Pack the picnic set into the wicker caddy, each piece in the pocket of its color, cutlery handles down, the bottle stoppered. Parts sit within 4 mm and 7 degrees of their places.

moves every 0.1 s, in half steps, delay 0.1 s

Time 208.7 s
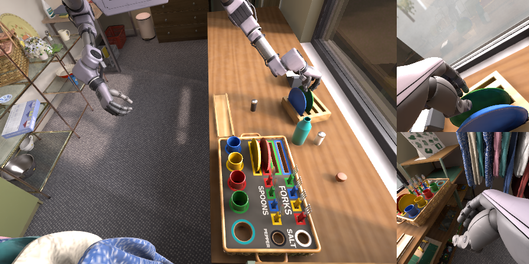C551 R411646412571568514507514401026t515526625i522567625m505567625r487568622l467568609e357581504 L622677454512599503403512480014t515468625i522439625m505439625r489460566l473462559e537598499

hold
L501504502
hold
hold
Lt500497500i500502500m500502500
Lt500494500i499505500m500505500
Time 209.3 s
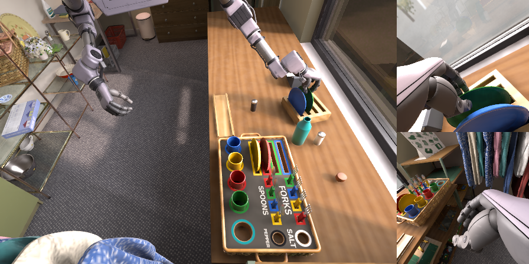C551 R411646412571568515507514401026t515526625i522567625m505567625r487568622l467568609e357581504 L623678454512599502403512480013t515468625i522439625m505439625r489460566l473462559e537599498

Lt500494500i499506500m500505500
Lt500494500i499506500m500505500
Lt500494500i499506500m500505500
Lt500497499i500503499m500501499
Lt501489496i500506497m500505497r500500498l500500499
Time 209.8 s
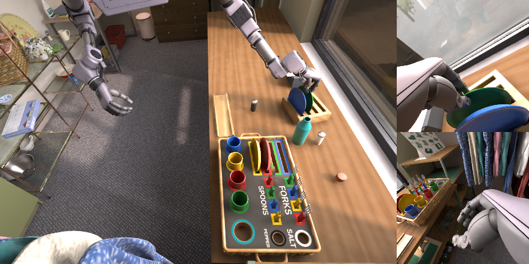C551 R411646412571568515507514401026t515526625i522567625m505567625r487568622l467568609e357581504 L623678454512599502403513480002t515462626i521445627m505444626r489460566l473462559e537599498

Lt503480492i499510495m500509495r500500497l500500498
L499498498t503476490i499513495m500511495r500500497l500500497
L499486498t503478490m500511494r500500497
L500470500i499513495r500500497l500500498
L501450502r500500497l500500498
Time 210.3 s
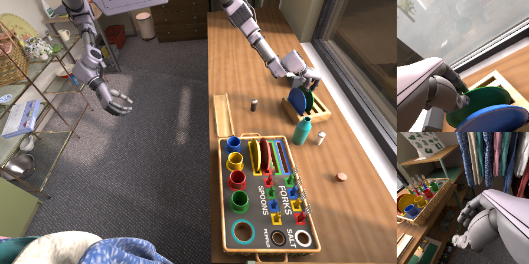C551 R411646412571568515507514401026t515526625i522567625m505567625r487568622l467568609e357581504 L623675454513599503403513480000t515459624i521445626m505445625r489460562l473462556e538597500

L503434501r500500497l500500498
L501422497
L504418491502500499500t503479491r500499497l500499498
L509414466503502492500
L514414441503504485500
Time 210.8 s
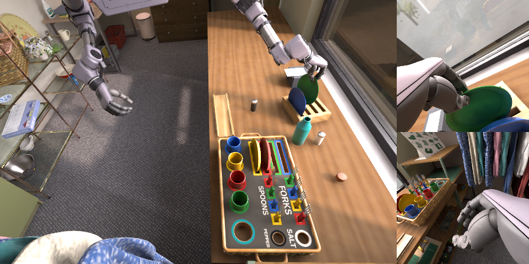C551 R411646412571568515507514401026t515526625i522567625m505567625r487568622l467568609e357581504 L623658453514599503403514481000t515459624i521445626m505445625r488459558l473462553e545587509

L504420421503506485500i499513494r500499499l500499499
L491428414503506485500
L472436413502506487500
L457446410500506491500r500499499l500499499
L443454413498508496500
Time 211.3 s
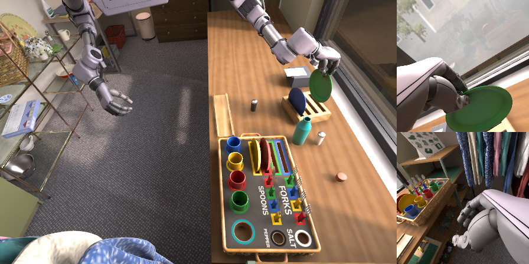C551 R411646412571568514507514401026t515526625i522567625m505567625r487568622l467568609e357581504 L620638430527596504405528487000t515459624i521445625m505445625r488458556l472460552e544593497

L433464415497508499500
L427474421496508502500
L422484421494506505500
L419496423493506508500
L418508426494506510500
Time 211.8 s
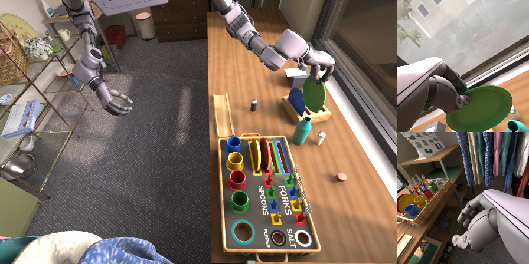C551 R411646412571569514507514401026t515526625i522567625m505567625r487568622l467568609e357581504 L601631408525597498403525492000t515459624i521445625m505445625r488457556l472460551e531606480

L418520426494506510500
L422528426496504509500
L425538422496504509500
L430548422497504508500
L434556426500506504500
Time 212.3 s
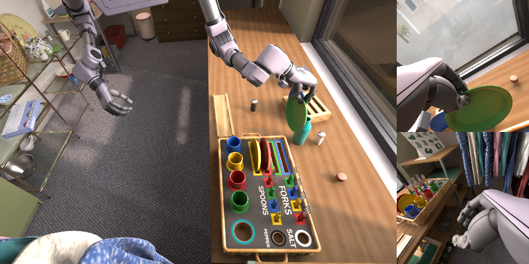C551 R411646412571569514507514401026t515526625i522567625m505567625r487568622l467568609e357581504 L582638390517598494402517494000t515459624i521445625m505445625r488457556l472460551e514613465

L435560428502506504500
L441562431501506502500
L449564437501506502500
L464558458503506501500
L479544477
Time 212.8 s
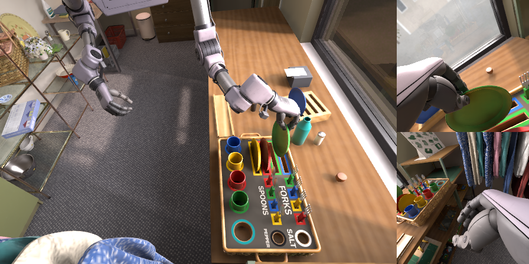C551 R411646412571569514507514401026t515526625i522567625m505567625r487568622l467568609e357581504 L567654373515599495401515500000t515459624i521445625m505445625r488457556l472460551e499612449

L494522492
L499508498
hold
hold
Lt503480492i499514495
hold
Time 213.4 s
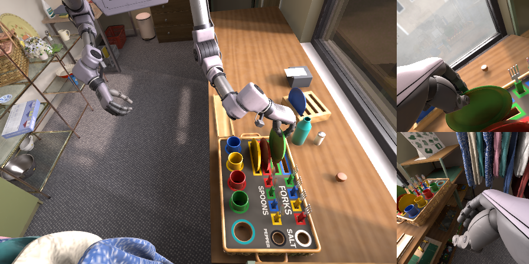C551 R411646412571568515507514401026t515526625i522567625m505567625r487568622l467568609e357581504 L565659371515599496401515501000t515459624i521445626m505445625r488457556l472460551e498612447

L501498502
hold
hold
hold
L501502502499502498500
L501508502495504496500
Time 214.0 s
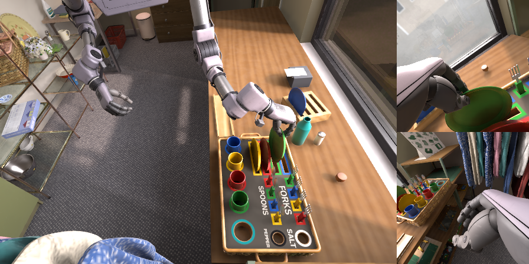C551 R411646412571568515507514401026t515526625i522567625m505567625r487568622l467568609e357581504 L566658371515599495401515501000t515459624i521445626m505445625r488457556l472460551e498612447

L502512504493504495500
L502512504493504495500
L502510504493504495500
L499512503
L500510500
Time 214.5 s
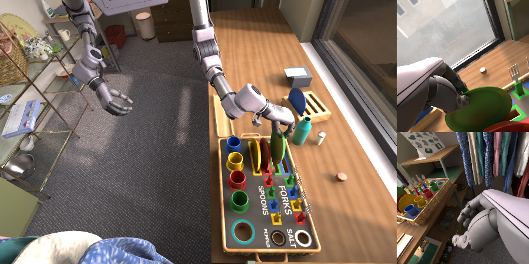C551 R411646412571568515507514401026t515526625i522567625m505567625r487568622l467568609e357581504 L566661372519598489402519504000t515459624i521445626m505445625r488457556l472460551e497613451

L499510498
L500510500
L498512501
L498512501
L499512498
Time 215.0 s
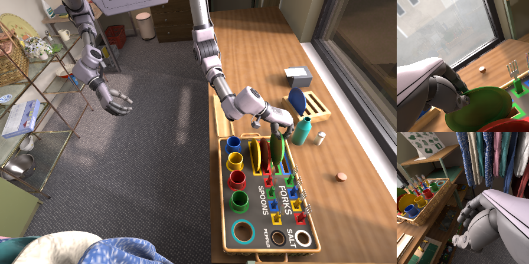C551 R411646412571568515507514401026t515526625i522567625m505567625r487568622l467568609e357581504 L566665372519598489402520504000t515459624i521445626m505445625r488457556l472460551e497613451

hold
L500502500
hold
hold
L498510501
L496522500
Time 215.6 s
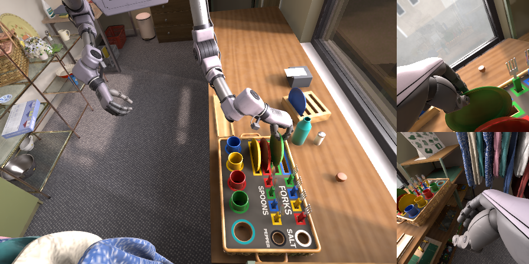C551 R411646412571568515507514401026t515526625i522567625m505567625r487568622l467568609e357581504 L566666372519598489402520504000t515459624i521445626m505445625r488457556l472460551e497613451

L496532500
L497538499
L500536500
L501532502t504480491i499514493m500510495
L500526500
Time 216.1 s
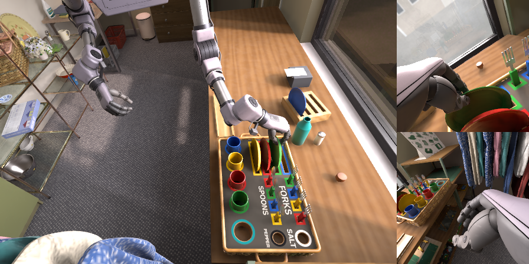C551 R411646412571568515507514401026t515526625i522567625m505567625r487568622l467568609e357581504 L565674372519598489402520504000t515459624i521445626m505445625r488457556l472460551e498613450

L500522500
L500512500
Lt503485495i499511496m500507497
Lt501495499i500504499m500502499
Lt500501500i500499500m500499500
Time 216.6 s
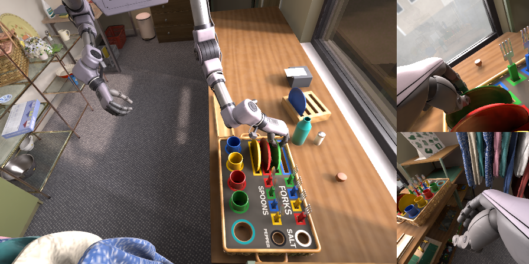C551 R411646412571568515507514401026t515526625i522567625m505567625r487568622l467568609e357581504 L565678372519598489402520504001t515460624i521444626m505444625r488457556l472460551e498612449

hold
Lt500501500
Lt500501500i500499500m500499500
Lt500503500i500497500m500497500
Lt500506500i500495500m500494500r500501503l500501502
Lm500496500r500501505l501502505
Li500498500r500501505l501502506
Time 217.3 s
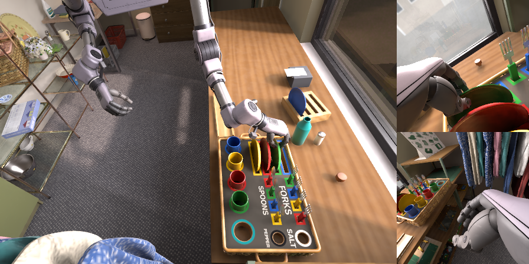C551 R411646412571568515507514401026t515526625i522567625m505567625r487568622l467568609e357581504 L565678372519598489402519504012t515466624i522439626m505439625r488458558l473461553e498612449

Lr500501506l500501505
Lr500501505l500500503
Lr500501504l500500502
hold
L500498500
hold
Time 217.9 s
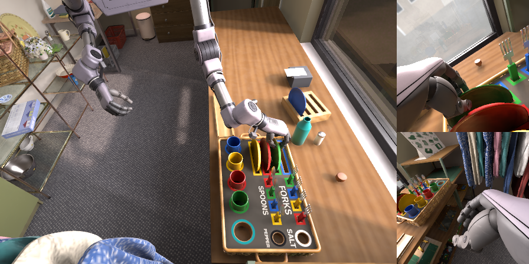C551 R411646412571568515507514401026t515526625i522567625m505567625r487568622l467568609e357581504 L565678372519598489402519504013t515467624i522439626m505439625r489460566l473462559e498612449

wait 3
Lt500499500i500502500m500501500
Lt500496500i499506500m500505500
hold
Lt500496500i499506499m500505500
Lt500496500i499506499m500505500
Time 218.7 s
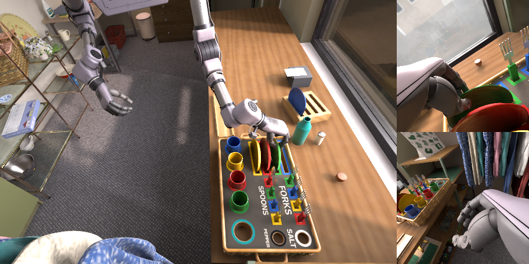C551 R411646412571568515507514401026t515526625i522567625m505567625r487568622l467568609e357581504 L565678372519598489402519504005t515464624i521444626m505443625r489460566l473462559e498612449

Lt500496500m500505500
Lt500499500i500501500m500501500
Lt501491497i500504498m500503498r500500499
Lt502482493i499508496m500506496r500500497l500500497
Lt503478490i499511495m500510494
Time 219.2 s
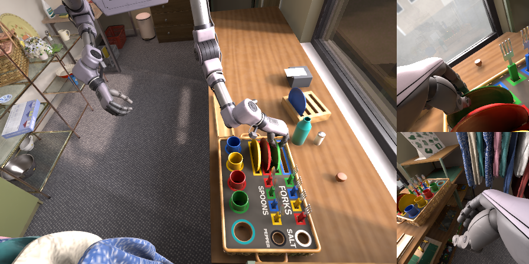C551 R411646412571568515507514401026t515526625i522567625m505567625r487568622l467568609e357581504 L565678372519598489402519504000t515461624i521446625m505446625r489460564l473462558e498612449

L499498498i499512495r500500497
L500494500i499513495m500510495r500500497l500500498
L500490500t502480492l500500498
L502492504r500500497l500500498
L502494504
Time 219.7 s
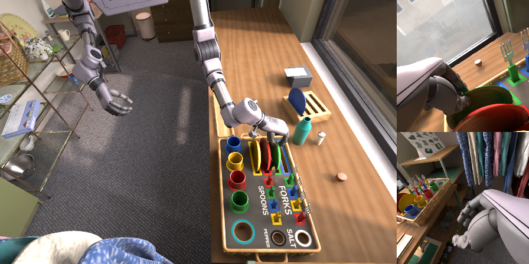C551 R411646412571568515507514401026t515526625i522567625m505567625r487568622l467568609e357581504 L565677372519598489402519504000t515461624i521447625m505447625r489460560l473462554e498613449

Li499512495r500499497l500499498
hold
hold
L501502502499500498500t503479491r500499499l500499498
L501506502496500497500
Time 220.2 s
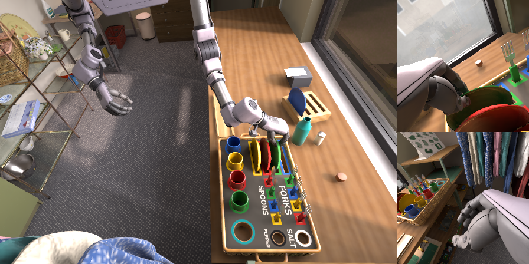C551 R411646412571568515507514401026t515526625i522567625m505567625r487568622l467568609e357581504 L565676373519598489402520504000t515461624i521447625m505447625r488459557l473461552e498613450

L501510502
L500512500
hold
Lt502484494i499509496m500507496r500499500l500499500
Lt501495498i500503499m500503499
Lt500501500i500499500m500499500r500501500l500501500
Lr500501500l500501500
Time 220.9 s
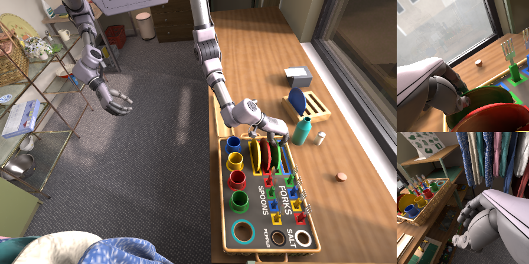C551 R411646412571568515507514401026t515526625i522567625m505567625r487568622l467568609e357581504 L565678373520597488402521503002t515462624i521445625m505446625r488458556l472461551e498613450

Lt500501500i500499500m500499500
Lm500499500
Lt500503500i500497500m500497500
Lt500506500i501493500m500494500r500501503l500501502
Li501494500r500501505l500501504
Lt500502500i500497500r500501505l500501506
Lr500501506l500501505
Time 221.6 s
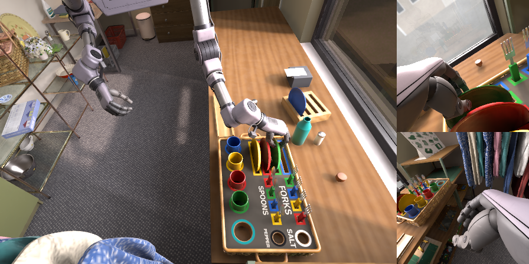C551 R411646412571568515507514401026t515526625i522567625m505567625r487568622l467568609e357581504 L565678373520597488402521503014t515468624i522438625m505439625r489459561l473462555e498613450

Ll500501504
Lr500500503
hold
Lr500500501l500500501
L500498500
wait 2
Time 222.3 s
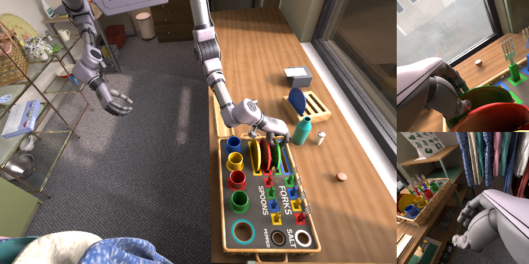C551 R411646412571568515507514401026t515526625i522567625m505567625r487568622l467568609e357581504 L565678373520597488402521503014t515468624i522439625m505439625r489460566l473463559e498613450

hold
hold
hold
L498500501
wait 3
L495486498
L490470498
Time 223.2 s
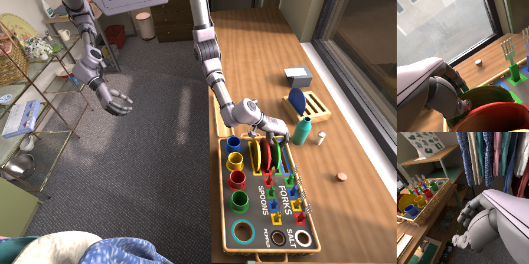C551 R411646412571568515507514401026t515526625i522567625m505567625r487568622l467568609e357581504 L565677373520597488402521503014t515468624i522439625m505439625r489460566l473463559e497613451

L490456498
L497452504
L514454522500498500500
L530464545501494502500
L548480570504492503500
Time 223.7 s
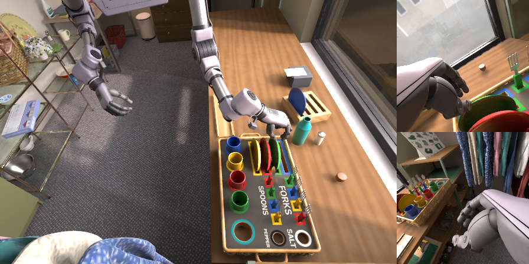C551 R411646412571568515507514401026t515526625i522567625m505567625r487568622l467568609e357581504 L566666377520597488402520501014t515468624i522439625m505439625r489460566l473463559e497615456

L557496583505490504500
L562502592503490505500
L562500592502490504500
L563500594504492503500
L563500594504492503500
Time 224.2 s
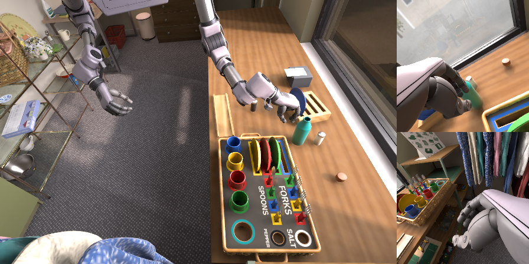C551 R411646412571568515507514401026t515526625i522567625m505567625r487568622l467568609e357581504 L582666400517598492402517494014t515468624i522439625m505439625r489460566l473463559e509615474

L562498596502492504500
L559498595502492504500
L558498594505494504500
L558498594505494504500
L559498595505492504500
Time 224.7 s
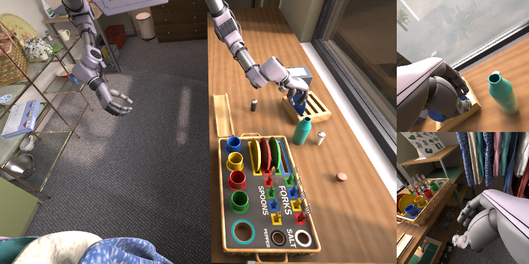C551 R411646412571568515507514401026t515526625i522567625m505567625r487568622l467568609e357581504 L597665425514599495402513488014t515468624i522439625m505439625r489460566l473463559e525607494

L557500596505490506500
L554500589505490506500
L551500584507490505500
L539504565506492503500
L527508542504494503500
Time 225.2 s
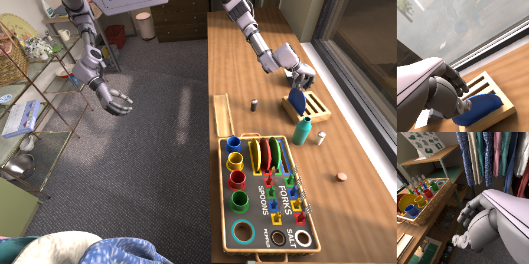C551 R411646412572568515507514401026t515526625i522567625m505567625r487568622l467568609e357581504 L610666447509600501402509481014t515468624i522439625m505439625r489460566l473463559e538594507

L511508521
L503502505
L500500500
hold
L500502500
L500516500500502500500
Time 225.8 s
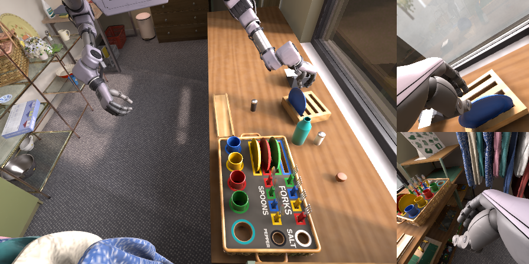C551 R411646412571568515507514401026t515526625i522567625m505567625r487568622l467568609e357581504 L612666450509600502403509479014t515468624i522439625m505439625r489460566l473463559e539593508

L498530501500504500500
L500536500
L503530501500502500500
L504526500
L505522502
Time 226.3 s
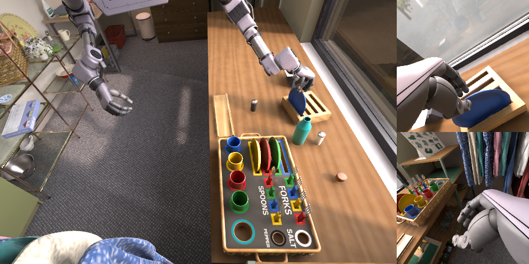C551 R411646412571568514507514401026t515526625i522567625m505567625r487568622l467568609e357581504 L612674450508600502402509482014t515468624i522439625m505439625r489460566l473463559e535598504

L505524502
L504520500
L502512499
L500504500
hold
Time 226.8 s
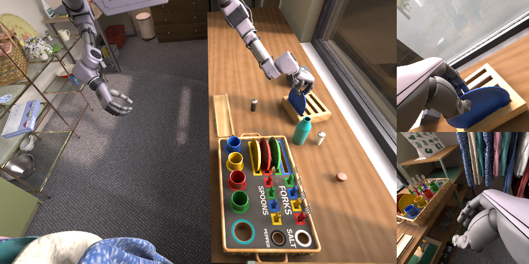C551 R411646412571568515507514401026t515526625i522567625m505567625r487568622l467568609e357581504 L613678450509600502402509482014t515468624i522439625m505439625r489460566l473463559e534600501

hold
Li500502500m500501500
Lt500497501i500505500m500505500
Li499505500
Lt500496500i499506500m500505500
Lt500494500i499506500m500505500
Lt500494500i499505500m500505500
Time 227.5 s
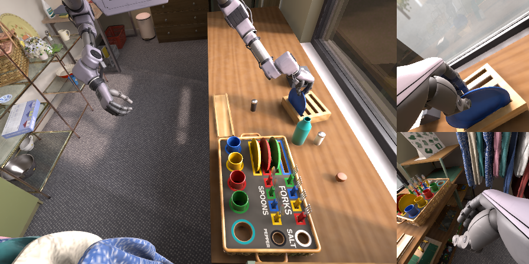C551 R411646412571568515507514401026t515526625i522567625m505567625r487568622l467568609e357581504 L613678450509600502402509482004t515464625i521445626m505445625r489460566l473463559e534600501

L500498500t500499499i500502499m500501499
L500486500t501491496i500506497m500504497r500500499l500499499
L500470500t502482492i499510495m500508495r500500497l500500497
L502448499t503477491i499512495m500510495
L500434500t503479491r500500497l500500498
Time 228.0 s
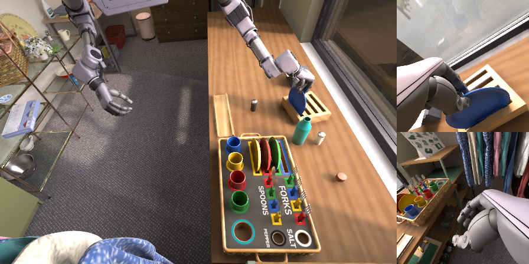C551 R411646412571568515507514401026t515526625i522567625m505567625r487568622l467568609e357581504 L613675450509600502402509481000t515461624i521447625m505446625r489460565l473462558e535598503

L495426494t503480492r500500497l500500498
L484428483499502503500i499513495l500500498
L462444457499506503500r500500497l500500498
L440462432498510501500
L428474414496510500500r500499497l500499498
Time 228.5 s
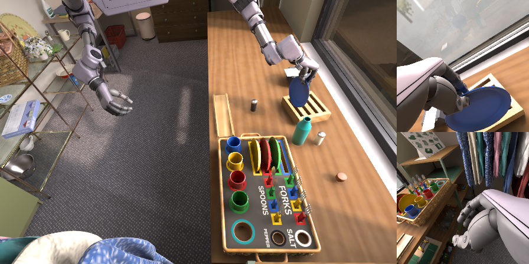C551 R411646412572568515507514401026t515526625i522567625m505567625r487568622l467568609e357581504 L610658447508600501402508483000t515461624i521447626m505447625r489460560l473463555e542588511

L428478411494510501500
L437480406493508499500
L442484402491508500500r500499499l500499498
L449490398491506500500
L457496396491506500500
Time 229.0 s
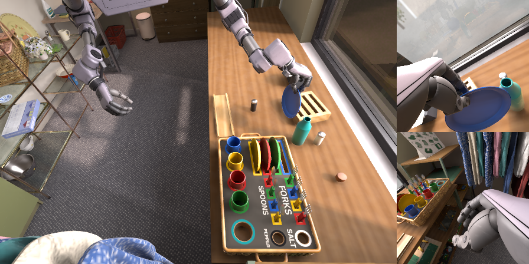C551 R411646412571569514507514401026t515526625i522567625m505567625r487568622l467568609e357581504 L592653423508600495401508491000t515461624i521447626m505447625r488459557l473461552e529604498

L460502390493506499500r500499499l500499499
L466504392493506499500
L468508392494504497500
L469510390494504497500
L467514395495506496500
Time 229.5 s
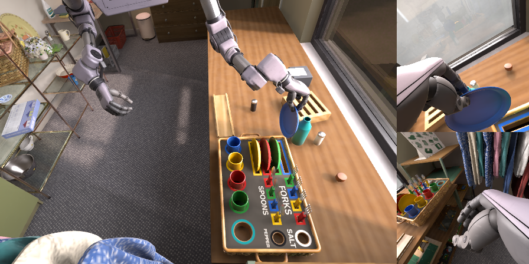C551 R411646412571569514507514401026t515526625i522567625m505567625r487568622l467568609e357581504 L582653392509599488400509495000t515461624i521447626m505447625r488457556l472460550e511614466

L470518405495506496500
L477524431495506496500
L484524456
L494516485
L498506496
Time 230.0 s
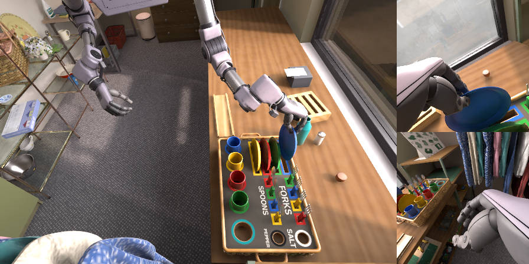C551 R411646412571568514507514401026t515526625i522567625m505567625r487568622l467568609e357581504 L576658373512598485401512500000t515461624i521447626m505447625r488457556l472460550e506612452

hold
hold
L500500500
hold
L500504500498502496500
L502510499497504495500
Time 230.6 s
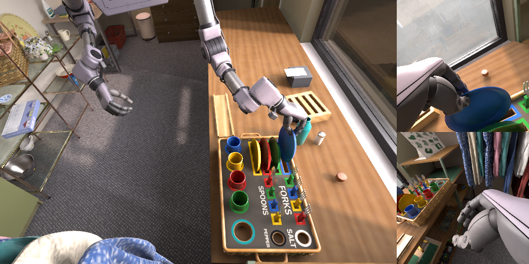C551 R411646412571568515507514401026t515526625i522567625m505567625r487568622l467568609e357581504 L576659373512598484401512500000t515461624i521447626m505447625r488457556l472460550e505612452

L501514502498504492500
L503512501498502492500
L503512501497502495500
L502510499
L500510500
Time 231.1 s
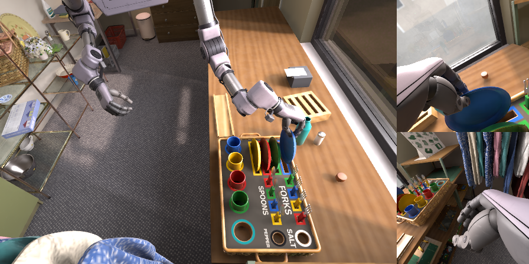C551 R411646412571568515507514401026t515526625i522567625m505567625r487568622l467568609e357581504 L576662373517597482401517502000t515461624i521447626m505447625r488457556l472460550e505613454

L497510499
L498512501
L500512500
L500512500
hold
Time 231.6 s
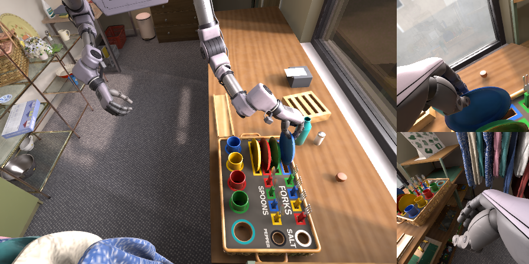C551 R411646412571568515507514401026t515526625i522567625m505567625r487568622l467568609e357581504 L576665373517597482402517502000t515461624i521447626m505447625r488457556l472460550e505613454

L500502500
L500500500
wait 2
L498506501
L496516500
L496528500
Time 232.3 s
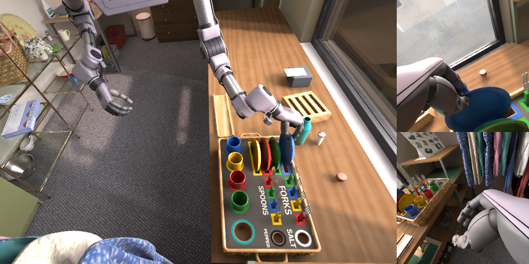C551 R411646412571568515507514401026t515526625i522567625m505567625r487568622l467568609e357581504 L576667373517597482402517502000t515461624i521447626m505447625r488457556l472460550e504613453

L497538499
L500538500
L500534500t503481492i499514494
L500528500
L500524500
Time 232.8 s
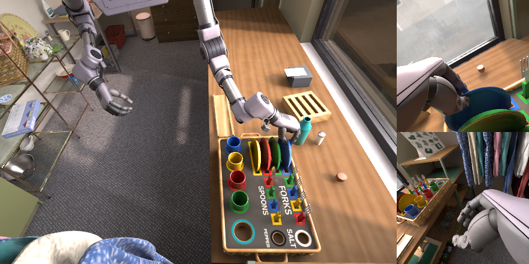C551 R411646412571568514507514401026t515526625i522567625m505567625r487568622l467568609e357581504 L575676373517597482402517502000t515461624i521447626m505447625r488457556l472460550e505612451

L500516500
Lt503482493i499513494m500508495
Lt501491497i499506497m500504498
Lt500501500i500499500m500500501
Lm500499500
Lt500501500
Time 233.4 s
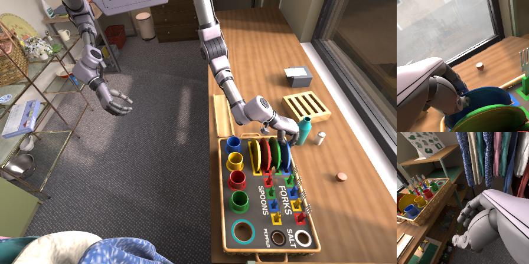C551 R411646412571568515507514401026t515526625i522567625m505567625r487568622l467568609e357581504 L575678373517597482402517502002t515462624i521445626m505446625r488457556l472460550e505612450

L500502500t500501500i500499500m500499499
Lt500501500m500499500
Lt500505500i501494500m500494500r500500501l500500501
Lt500506500i501493499r500501505l500501504
Lt500504500i500495499r500503506l500501504
Li500498500r500502507l500501505
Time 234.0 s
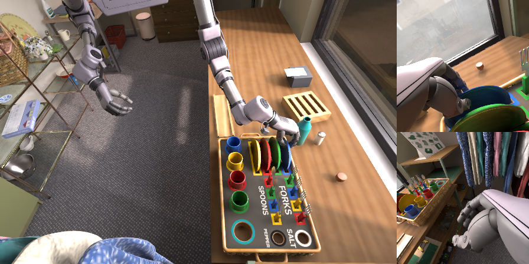C551 R411646412571568515507514401026t515526625i522567625m505567625r487568622l467568609e357581504 L575679373517597482402517502011t514467624i522440625m505440625r488458557l472460552e505612450

L500498500t501499501r500501505l500501504
Ll500501504
Lr500500502
hold
Ll500500501
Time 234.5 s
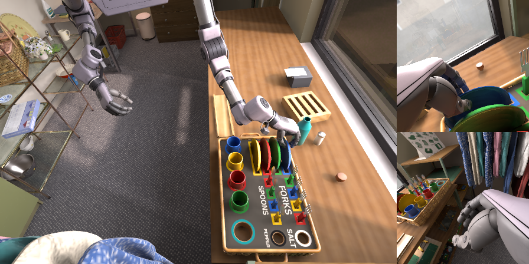C551 R411646412571568515507514401026t515526625i522567625m505567625r487568622l467568609e357581504 L575678373517597482402517502013t515467625i522438625m505439625r489460566l473462559e505612450

L500498500
Lt500501500
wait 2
L496486500
L491470500
L489456501
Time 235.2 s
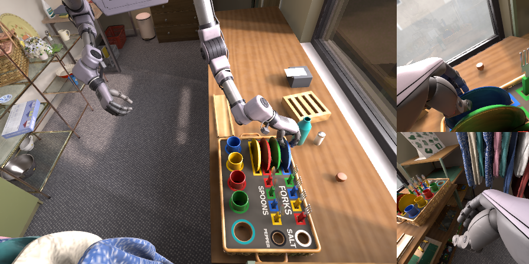C551 R411646412571568515507514401026t515526625i522567625m505567625r487568622l467568609e357581504 L575676373517597481402517502014t515468625i522438625m505439625r489460566l473462559e504612452

L491452505t500501500i500499500m500498501
L495456525501494502500t500505500i500495500m500495501
L498468553502486504500t500508500i501492500m500492500
L496488583504480507500t500510500i501490500m500490500
L493506603504476507500t500510500i501491500m500490500
